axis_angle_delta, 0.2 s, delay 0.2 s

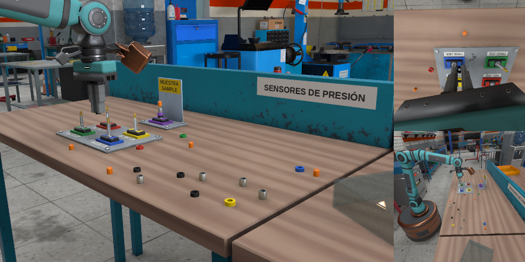R 694 178 99, 0 -1 -100, -56 83 -1, 10. Camera 543 -873 296, 36 90 -25, 92 -38 -2

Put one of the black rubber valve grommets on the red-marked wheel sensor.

position: 3.5 10.8 1.0; rotation: 0.02 0.01 1.00 4.3; gripper: 1.0
